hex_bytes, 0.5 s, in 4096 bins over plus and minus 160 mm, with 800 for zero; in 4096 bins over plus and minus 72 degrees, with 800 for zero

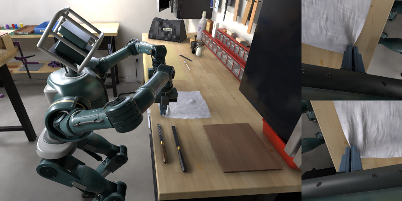R 55 546 745, -1 99 12, 100 1 8, 2. L 43 547 944, 0 99 -12, -100 0 -6, 2. Base. Camera 564, 0 55 84, 100 0 0

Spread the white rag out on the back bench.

80279E7F6800800800C1C80A8687F08067F9801BFF800800800
